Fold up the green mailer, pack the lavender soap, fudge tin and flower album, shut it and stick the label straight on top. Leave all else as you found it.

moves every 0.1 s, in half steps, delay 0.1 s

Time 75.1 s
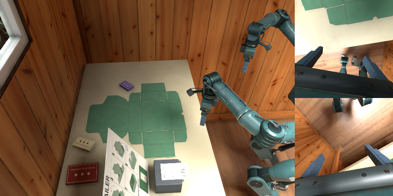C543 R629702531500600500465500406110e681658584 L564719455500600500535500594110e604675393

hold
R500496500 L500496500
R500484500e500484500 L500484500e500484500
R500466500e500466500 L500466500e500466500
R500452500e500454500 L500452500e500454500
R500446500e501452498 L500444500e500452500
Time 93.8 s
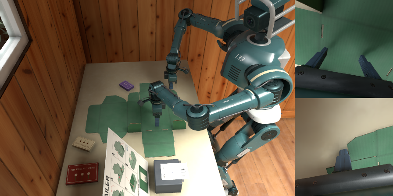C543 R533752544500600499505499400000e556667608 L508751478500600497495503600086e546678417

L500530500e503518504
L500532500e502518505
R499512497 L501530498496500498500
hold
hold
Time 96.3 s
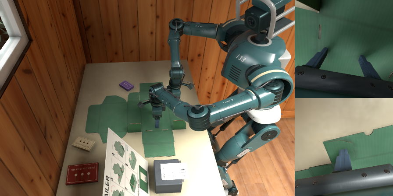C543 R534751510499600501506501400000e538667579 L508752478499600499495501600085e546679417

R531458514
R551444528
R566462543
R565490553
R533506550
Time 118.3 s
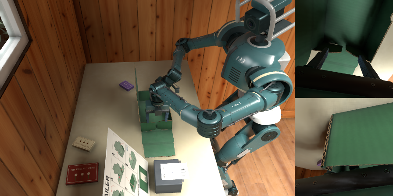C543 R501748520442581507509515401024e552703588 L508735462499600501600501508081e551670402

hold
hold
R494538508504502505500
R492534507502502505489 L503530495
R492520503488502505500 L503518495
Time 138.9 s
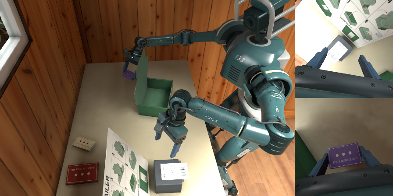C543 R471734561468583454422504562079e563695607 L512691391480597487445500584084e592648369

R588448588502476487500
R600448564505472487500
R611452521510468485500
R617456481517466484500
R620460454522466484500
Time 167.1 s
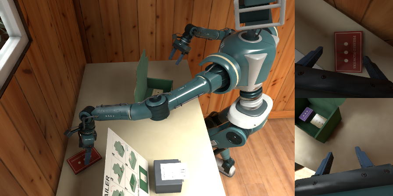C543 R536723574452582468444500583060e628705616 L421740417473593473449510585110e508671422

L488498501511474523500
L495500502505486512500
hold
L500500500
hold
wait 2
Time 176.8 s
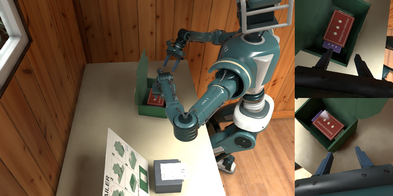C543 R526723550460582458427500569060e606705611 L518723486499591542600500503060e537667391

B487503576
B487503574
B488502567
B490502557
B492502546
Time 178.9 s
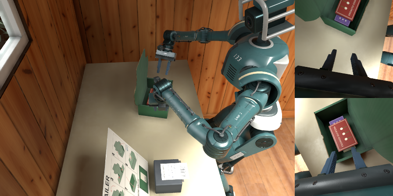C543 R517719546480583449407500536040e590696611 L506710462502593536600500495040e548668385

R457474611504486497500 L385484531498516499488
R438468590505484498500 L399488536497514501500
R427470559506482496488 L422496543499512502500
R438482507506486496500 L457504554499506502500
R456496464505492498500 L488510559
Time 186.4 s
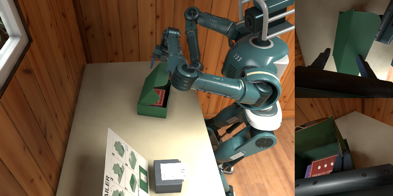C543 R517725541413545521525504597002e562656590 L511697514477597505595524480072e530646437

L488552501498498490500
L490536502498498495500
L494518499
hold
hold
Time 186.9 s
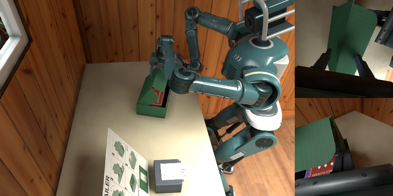C543 R517725541414546521526504597002e562655590 L510705515483599503597517480064e530649439

hold
L503508504500502500486
R500498500499500502515 L505512507500504500500
L505510507
R501498498 L500506504501502503500
hold
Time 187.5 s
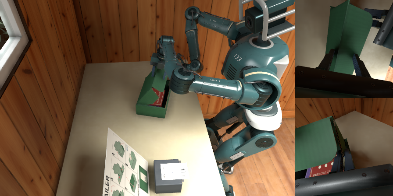C543 R517724541414546521526504597011e562655591 L511706516484599503596516478051e530650440

R500504500501498498500
R507510499503496490500
R514518498504492479500
R522522496498494472500
R528522498496498469500e512482515
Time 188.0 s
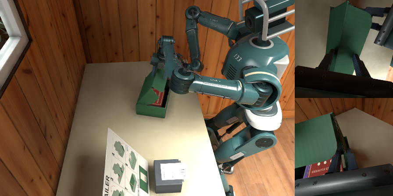C543 R519727541417553519522500597017e563654592 L511706516483599504596517478051e530650440

R529512517493500465500e528468532
R522500540493500465500e550464557
R514492570492500467500e578482585
R502490589492500467500e594500593
R469492592491500460500e582498573
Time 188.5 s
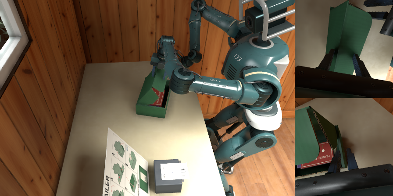C543 R525728548435574515522500598017e573649603 L511707516483599504596517478051e530650440

R435494583491500453500
R411496560489500452500 L498504499
R402500538490498454500
R403504513491498461500
R410510496491500469500
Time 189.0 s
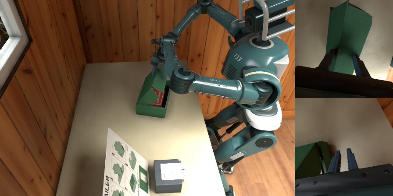C543 R505727568471596507522499598017e575649605 L511706516483599504596517478051e530650439

R415514481492500471540
R425520448495500475540
R436526414495500479540
R455530390497500485540
R473532385499500488540
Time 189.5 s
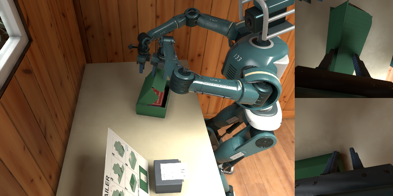C543 R486730558492600501522500597037e558657585 L511706516483599504596517478051e530650439

R493534400500500491540
R509534421499500493540
R519524454499500497540
R523516476500500500533
R516506495
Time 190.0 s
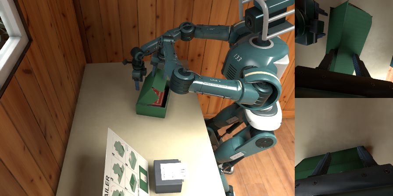C543 R485738535500600500522500598076e551665565 L511706516483599504596517478051e530650439

R507502499
hold
hold
L500516500
L504530500
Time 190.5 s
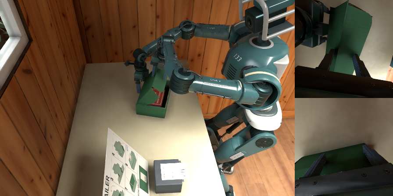C543 R487739534500600500522500598100e552664567 L511706516483599504596517478051e530650439

L509544500502498505500
L510552498503498513500
L508558497503500515500
L504556497504500518500
L501550498503498520500
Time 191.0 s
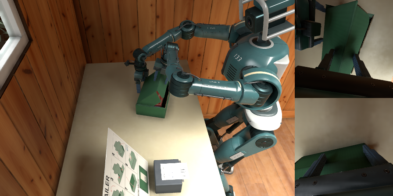C543 R487739534499600500522500598100e552664567 L514717516475597506594525478051e529655438

L501544498503498520508e499508502
L503544499503500513500
L504540497503500508500
L502528496
L501516498
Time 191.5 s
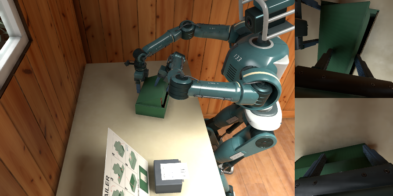C543 R487739534499600500522500598100e552665567 L515726515464593508591537480061e528657438

hold
hold
L502506496498500490520
L506506496496500482500
L507504495496500478500
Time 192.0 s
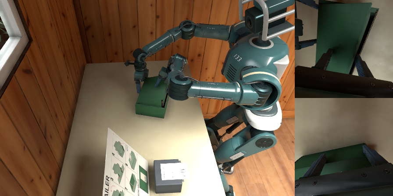C543 R487739534499600500522500598100e552665567 L516728515465593508591536479065e528658438

L512504495496500478510
L514508494494500477500
L516514495494500477500
L515520497495500479500
L510524498497500483500
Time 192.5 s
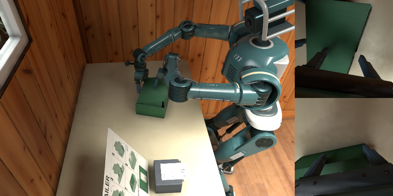C543 R487739534500600500522500598100e552665567 L519730514486599503596515478085e528662439

L507530499497500487500
L503530499497500492500
L503522499
hold
hold
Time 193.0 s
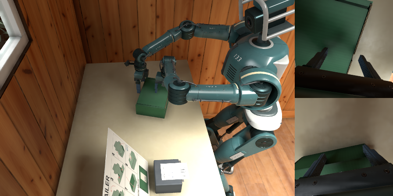C543 R487739534500600500522500598100e552665567 L520735514493600501597507478084e528665440

R497488501 L503490499
R495474502500500500460 L500474496501498498460e501478489
R491448504500500500460e500470496 L495454475512486495460
R494432517500500500460 L490446445523470489460
R503440551500500500460 L486460414538454483460
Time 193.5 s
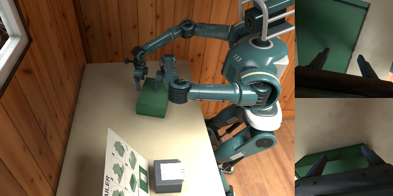C543 R485731535500600500522500598084e552659567 L519729510495600507599506485068e529661429

R519464586500500500460 L483484393547444479467
R524482598500500500466 L481496383552438477500
R523488586 L481496380552436477500
R518494561 L479496375552434477500e624528346
R509496539 L479496375553434475500e634514371
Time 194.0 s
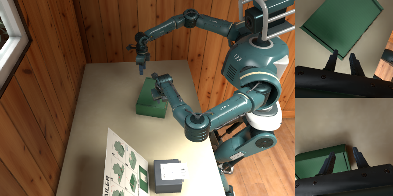C543 R490724555499600500522500597039e559654585 L514724482499588548592482535031e550670384

R505500516 L481494383551440479500
R502500505 L482496394546446481500
L486498421532460485500
L490500450521474490500
L493498478509488496500
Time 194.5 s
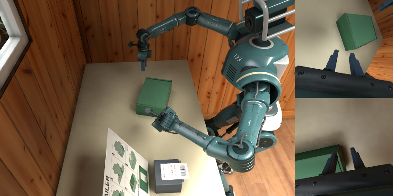C543 R491723559500600500522500598036e560654587 L510723456483565574563449559031e575670367

L497500492503496499500
L500500500
hold
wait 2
L501500503
hold
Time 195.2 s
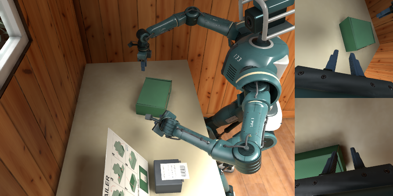C543 R491723559500600500522500598036e560654586 L510723454481564575560447560031e576670366

hold
hold
B498500505
B492499519
B484499537
R503498499 L504500497 B478498549
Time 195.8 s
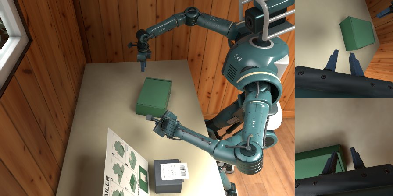C543 R491724554500600500519500598036e558654582 L513723450479564574558447562031e586670363

B478498551
B482499541
B491500523
hold
hold
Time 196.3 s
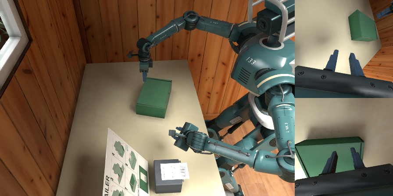C543 R493723533500600500505500600036e555654573 L529723433469564571549447569031e609670358

hold
hold
L500500500
hold
hold
hold
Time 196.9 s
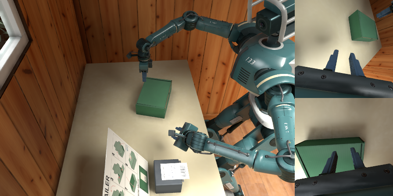C543 R492723534500600500505500600036e555654573 L528723434469564571549447569031e608670358

hold
Le504510502
hold
Le504516502
hold
Le504518502
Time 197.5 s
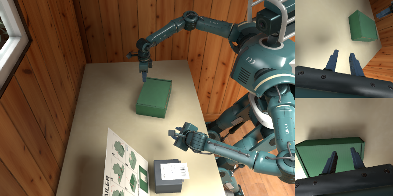C543 R492724534500600500505500600036e555654573 L528724434469564571549447569031e609673358

Le506520501
hold
Le506518501
Le505524503
Le505524503
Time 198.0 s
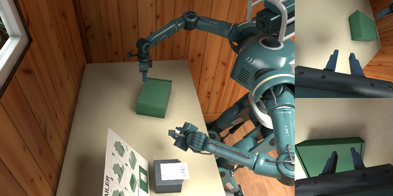C543 R492724534500600500505500600036e555654573 L528723434469564570549447569031e610678359

Le507528504
Le506530505
Le505534507
Le507538508
Le508544511
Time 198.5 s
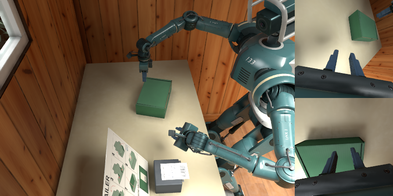C543 R492724534500600500505500600036e555654573 L528723434469564571549447569031e612686360

L500500500e506548514
Le506556519
Le505562525
L500500500e502564530
Le502564535
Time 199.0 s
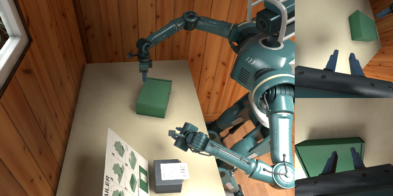C543 R492723534500600500505500600036e555654573 L528723434469564571549447569031e613701366

R510498512500504500500 L504502500505494498500e511548526
R523494525501508503500 L509502500513486497500
R543488551500516504500 L517504502526470493500
R561484569500522504500 L526504502539456491500
R558486566501522503500 L536512491551444488500e620546539
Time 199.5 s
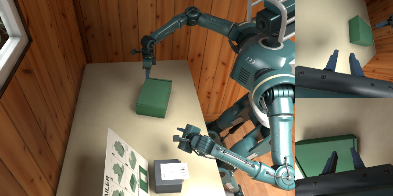C543 R499722541498600500514500599036e559651581 L530724434460555573536437568031e619708369

R543490547501516503500 L540522475556438486500e639558567
R523494525 L539540446558438487500e640554587
R509496509500504500500 L536552417556440486500e625542598
L528546393552442486500e594528589
L516528380547446488500e560516567
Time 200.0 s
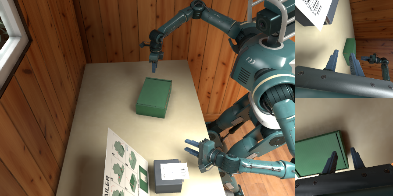C543 R507720550496600501524500597036e567648594 L540732421427528562496407536031e653721386

L506512382539452491500e534508540
L501502393534456490500
L499498419524468492500
L499498445516478495500
L498498474
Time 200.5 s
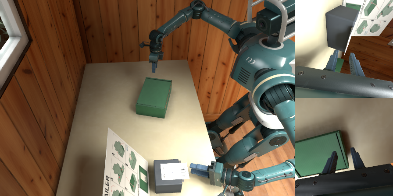C543 R507720550496600501524500597036e567648594 L541734393409520536479402501031e663722396

L499500493503496499500
L500500500
hold
hold
L487502503
L474502502
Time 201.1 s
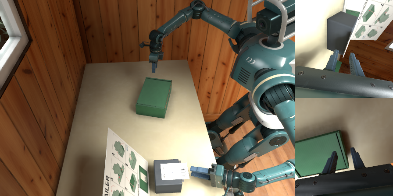C543 R507720549496600501524500597036e567648594 L541734392408520535479402499031e662722396

L466502501
L466500501500500500469
L479500501
hold
L500500500
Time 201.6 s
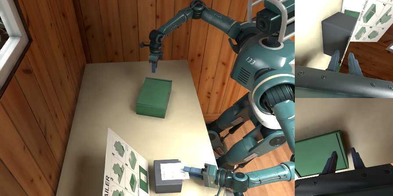C543 R507720549496600501524500597036e567648594 L534735392408520535479402500020e657724393

hold
hold
L500512500
L502500501
L504482500
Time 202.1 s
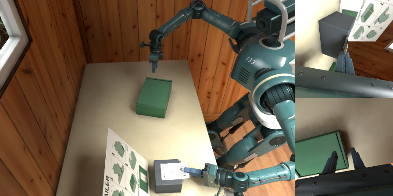C543 R507720550496600501524500597036e567648594 L534733392408518535481402500000e657724393

L511454501
L522432500
R500500500 L524436501e528462476
L520452501
L511474501
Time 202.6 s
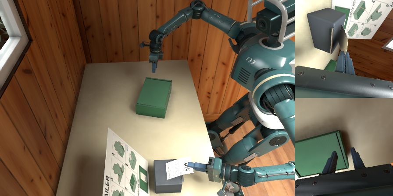C543 R507720550496600501524500597036e567648594 L538722392408520535479402500000e661717388

hold
hold
L500500500
hold
hold
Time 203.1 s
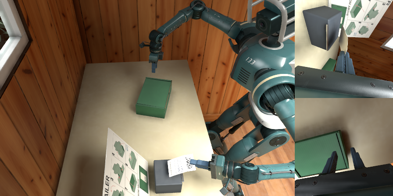C543 R507720549496600501524500597036e567648593 L539718393408520535479402500000e663715387

hold
L499500497
hold
hold
hold
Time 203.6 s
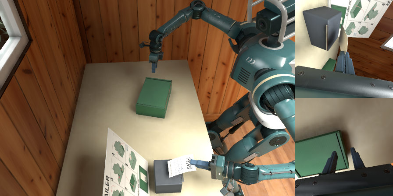C543 R507720549496600501524500597036e567648593 L539718392408520535479402499000e663715387

Le504490493
Le509466473
Le510448458
L500500500e508442457
Le504446462
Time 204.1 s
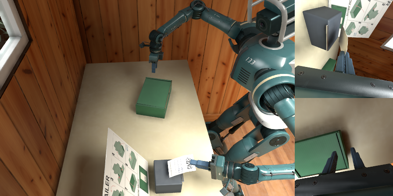C543 R507720549496600501524500597036e567648593 L539718392409520535479402499000e664706380

Le501450467
L499500502e498458472
L498500513e496474482
L494500529500502500500
L490500555500504500500
